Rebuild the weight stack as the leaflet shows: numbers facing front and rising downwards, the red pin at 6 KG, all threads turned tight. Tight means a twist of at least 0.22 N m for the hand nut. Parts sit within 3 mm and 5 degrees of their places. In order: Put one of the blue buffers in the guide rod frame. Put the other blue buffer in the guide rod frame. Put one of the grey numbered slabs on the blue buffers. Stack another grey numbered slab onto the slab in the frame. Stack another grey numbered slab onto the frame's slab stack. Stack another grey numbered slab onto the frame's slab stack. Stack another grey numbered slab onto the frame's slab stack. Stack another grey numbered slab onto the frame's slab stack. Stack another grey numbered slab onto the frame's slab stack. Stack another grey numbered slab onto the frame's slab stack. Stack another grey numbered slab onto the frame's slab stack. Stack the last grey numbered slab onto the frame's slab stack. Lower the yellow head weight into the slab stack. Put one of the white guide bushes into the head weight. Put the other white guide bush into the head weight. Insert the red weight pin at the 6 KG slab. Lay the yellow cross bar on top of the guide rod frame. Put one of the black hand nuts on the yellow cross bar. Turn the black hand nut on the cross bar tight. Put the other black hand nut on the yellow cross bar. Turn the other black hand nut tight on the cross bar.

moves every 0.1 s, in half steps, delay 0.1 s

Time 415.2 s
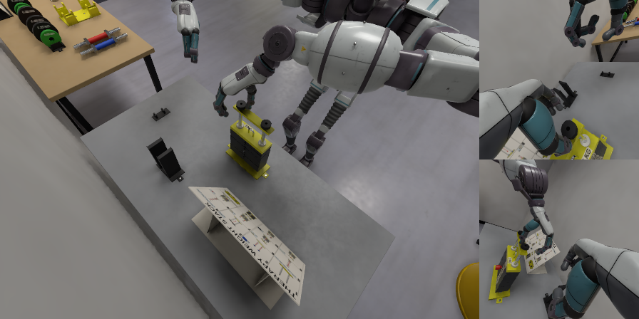C560 R465622418504595469512469406027t524526634i525591635m509555593e474612566 L499636380500600500596500526062t521487654i534404655m509404654e629571338

L454502505t499493500
L462502527t502492500e463494515
L477500544t506492500e467490516
L502500551t510496500e482488511
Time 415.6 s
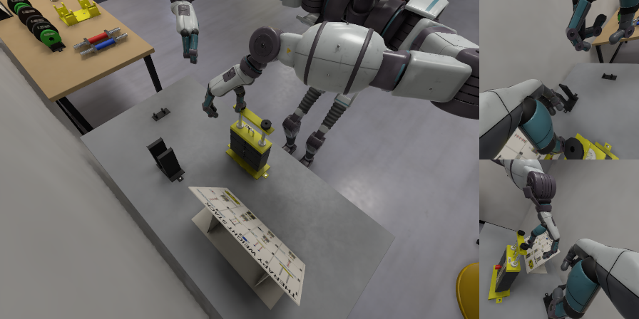C560 R464622418504595469512469406027t524526634i525591635m509555593e474612566 L491637381500600500597500526054t512478653i534404655m509404654e622572340

L524502549t511502501e501488504
L542502530t509509501e520490497
L552504506t504512501
L548504478t500512501
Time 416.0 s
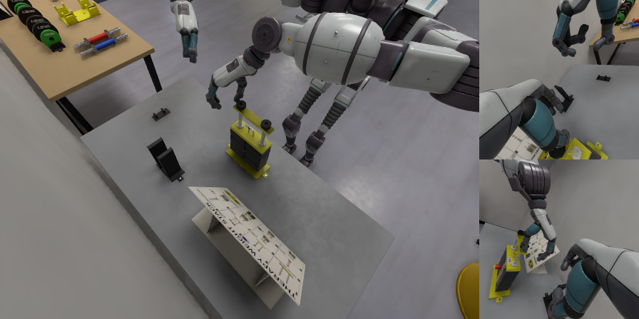C560 R464622419504595469512469406027t524526634i525591635m509555593e474612566 L495637389500600500597500526049t527473653i534404655m509404654e621570341

L532502460t496509501
L509502452t494506500
L488502456t493501500e507506496
L467502470t493497500e487500504
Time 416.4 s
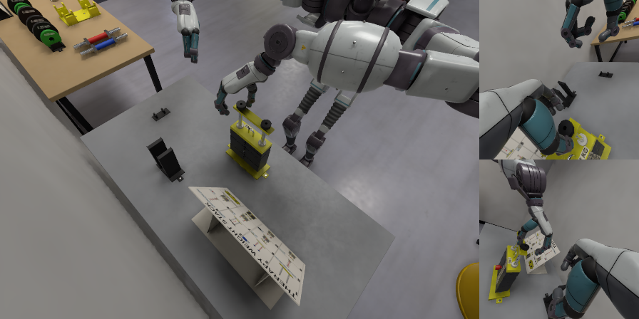C560 R465622418504595469512469406027t524526634i525591635m509555593e474612566 L500637381500600500596500526063t525488653i534404655m509404654e629571338

L454502486t495494500
L455502509t498491500
L463502531t502490500
L482500547t507491500
